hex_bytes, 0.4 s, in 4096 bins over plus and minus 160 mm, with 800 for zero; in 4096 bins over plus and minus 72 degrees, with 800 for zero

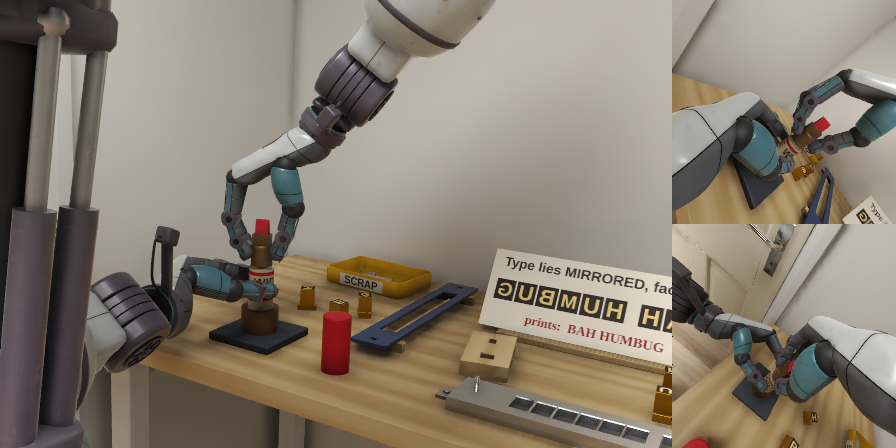R -90 234 971, 0 100 -1, -95 0 32, 19, tips 21 36 153, 34 76 154, 9 76 154. L -97 289 968, 82 17 54, 55 -1 -84, 27, tips 21 -33 153, 30 -80 155, 5 -81 155. Base. Camera 366, 1 20 98, 100 -5 0

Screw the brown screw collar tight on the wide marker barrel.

7F38138057F9802CD8F7480080C7FA7FC7F17F6800800800800800800800800800E5F800800800800800800800800800800800800
